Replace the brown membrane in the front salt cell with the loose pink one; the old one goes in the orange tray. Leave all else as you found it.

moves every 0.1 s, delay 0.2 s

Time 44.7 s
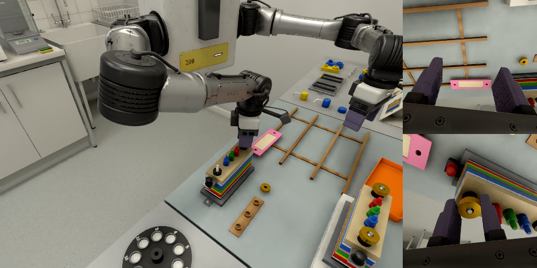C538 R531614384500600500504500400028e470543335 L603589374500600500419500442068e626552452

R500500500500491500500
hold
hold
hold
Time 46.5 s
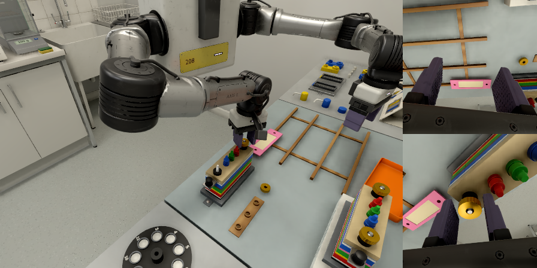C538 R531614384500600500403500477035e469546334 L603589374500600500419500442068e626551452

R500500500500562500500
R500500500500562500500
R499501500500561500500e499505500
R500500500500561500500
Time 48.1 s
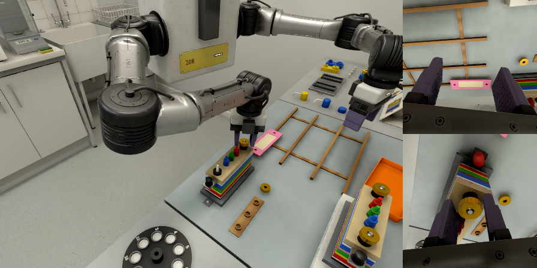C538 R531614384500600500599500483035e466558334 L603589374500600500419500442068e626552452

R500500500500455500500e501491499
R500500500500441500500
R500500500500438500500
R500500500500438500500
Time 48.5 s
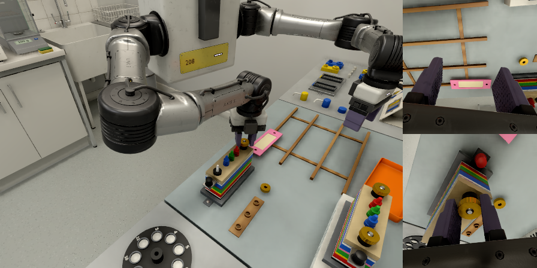C538 R531614384500600500596500527028e467557334 L603589374500600500419500442068e626552452

R500500500500438501500e503490500
R499500500500438501500
R499500500500438501500
R499500500500438501500
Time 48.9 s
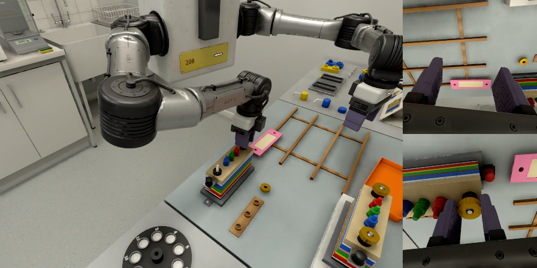C538 R531614384500600500548500588028e467554334 L603589374500600500419500442068e626552452

R499500500500438500500e502489500
R499500500500438500500
R499500500500438501500
R499499500499438501500
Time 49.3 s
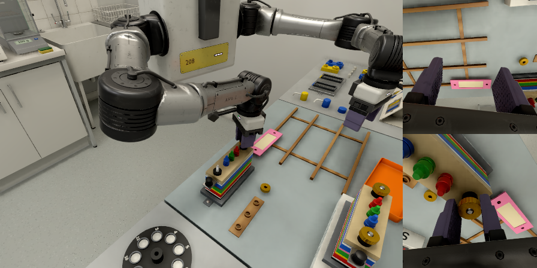C538 R531614384500600500451500587028e468550334 L603589374500600500419500442068e626552452

R499499500500438500500
R500499500500438500500e501492500
R500499500500438500500
R500499500500438500500
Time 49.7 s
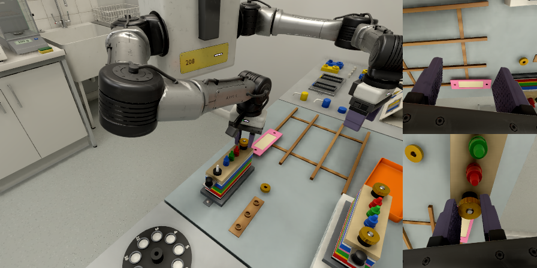C538 R531614384500600500401500516028e469548334 L603589374500600500419500442068e626552452

R500499500500438501500e503492501
R500499500500438501500
R500499500500438500500
R500499500500438500500e502492501
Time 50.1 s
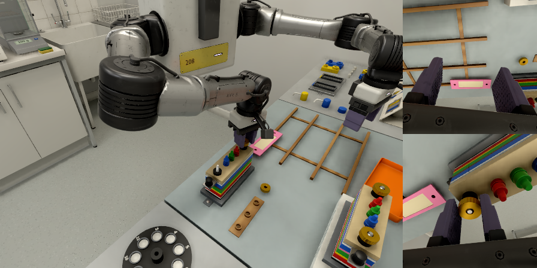C538 R531614384500600500419500441028e469546334 L602589374500600500419500442068e626552452

R500499500500439500500
R500499500500438500500
R500499500500441500510
R500499500500458500507
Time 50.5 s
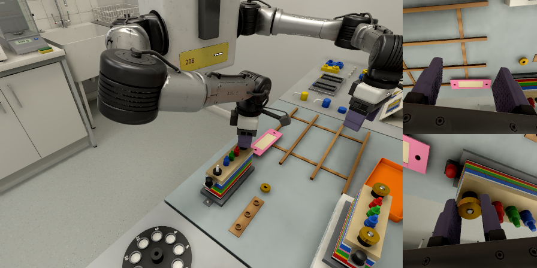C538 R531614384500600500507500400028e470543335 L602589374500600500419500442068e626551452

R500500500499481500500
R500500500499516500500
R500500500500545500500e500501500
R500500500500559500500
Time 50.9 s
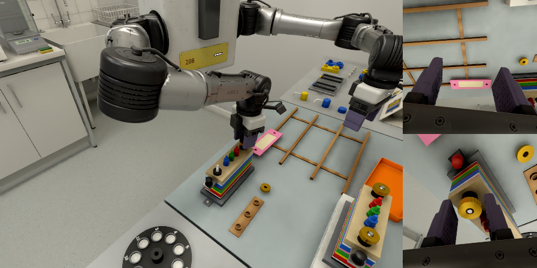C538 R531614384500600499534499406035e470542335 L603589374500600500419500442068e626551452

R500500500500562500500
R500500500500562500500
R500500500500562499500e499504500
R500500500500562499500
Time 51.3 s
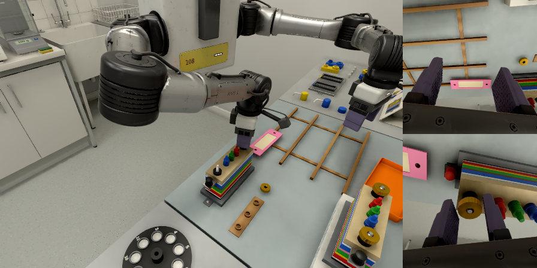C538 R531614384500600500449500414035e470545334 L603589374500600500419500442068e626552452

R500500500500562500500
R500501500500562500500
R500501500500562500500e498505499
R500500500500562500500
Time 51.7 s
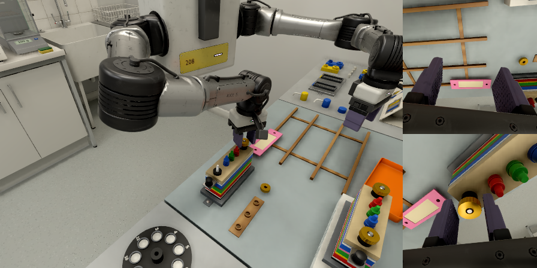C538 R531614384500600500401500486035e469547334 L603589374500600500419500442068e626552452

R500500500500562500500
R500500500500562500500e499507500
R500500500500562500500
R500500500499562500500
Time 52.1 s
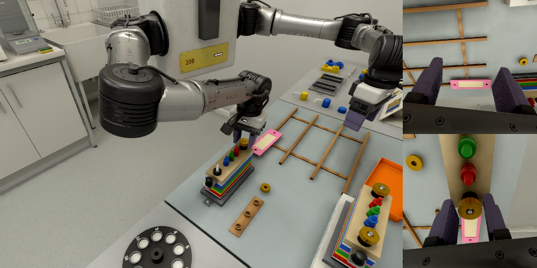C538 R531614384500600500420500561035e469549334 L603589374500600500419500442068e626552452

R500500500499561500500e500505500
R500500501500561499500
R500500500500562499500
R499501500500562500500e498508500
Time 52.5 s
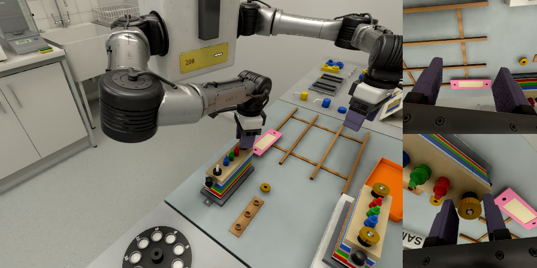C538 R531614384500600500498500600035e468552334 L603589374500600500419500442068e626552452

R500501500500562500500
R500500500500562499500
R500500500500562499500e498506500
R500500500500562500500
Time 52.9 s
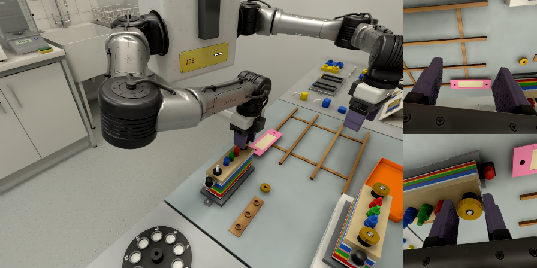C538 R531614384500600500577500564035e467555334 L603589374500600500419500442068e626551452

R500500500500559500465
R500500500500542500500
R500500500500523500500
R500500500500509500500
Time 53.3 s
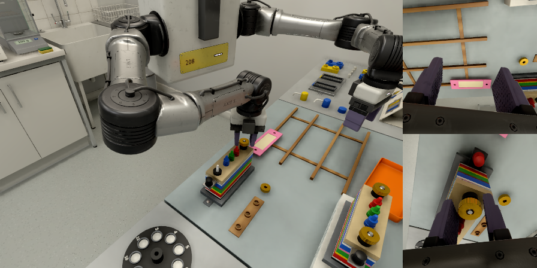C538 R531614384500600500599500484035e467558334 L603589374500600500419500442068e626552452

hold
hold
hold
hold
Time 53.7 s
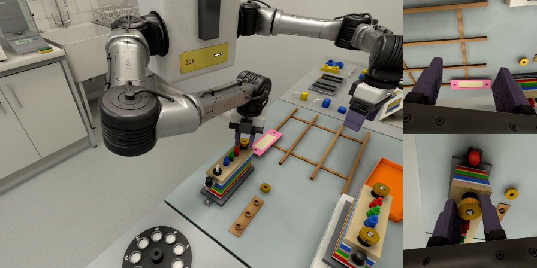C538 R531614384500600500596500471029e466559334 L603589374500600500419500442068e626552452

hold
R500500500500475500500e502493500
R500500500500450500500
R500500500500439500500
R500500500500439500500
R500500500500439500500e502491500
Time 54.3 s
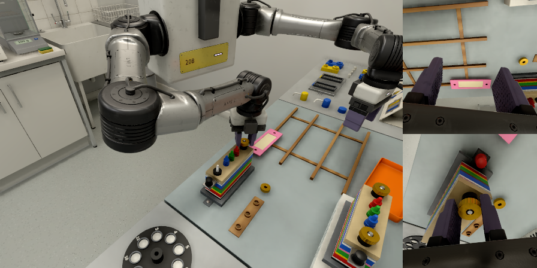C538 R531614384500600500596500528029e467557334 L602589374500600500419500442068e626552452

R500500500500438501500
R500500500500438501500
R500500500500439500500e501492500
R500500500500438500500
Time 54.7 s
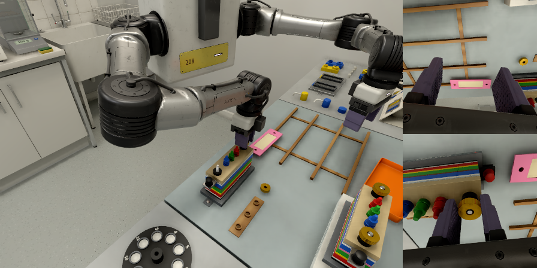C538 R531614384500600500539500592029e467554334 L603589374500600500419500442068e626552452

R500500500500438501500
R500500500500438501500
R500500500500438500500e503491500
R500500500500438500500
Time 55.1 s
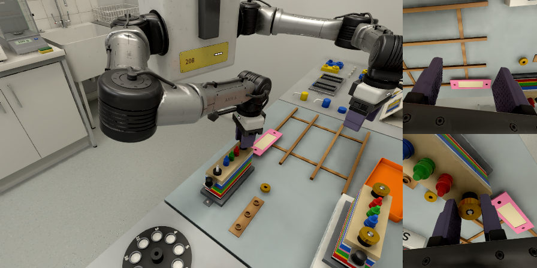C538 R531614384500600500463500593029e468551334 L603589374500600500419500442068e626551452

R500500500500439500500
R500500500500439500500
R500500500500438500500e504492502
R500500500500438501500
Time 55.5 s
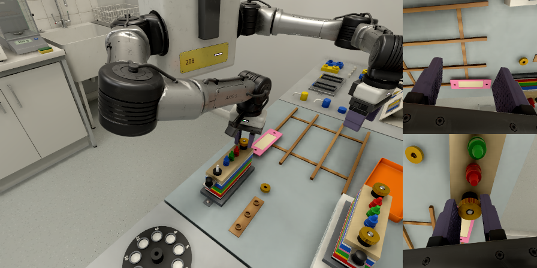C538 R531614384500600500404500529029e469548334 L603589374500600500419500442068e626551452

R500500500500438501500
R500500500500439501500
R499500500500439501500e501493500
R499500500500439501500
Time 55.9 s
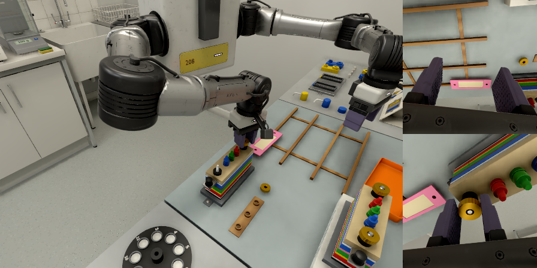C538 R531614384500600500418500443029e469546334 L603589374500600500419500442068e626552452

R499500500500438501500
R499500500499438500500e502494501
R499500500499441500510
R499500500500458501506
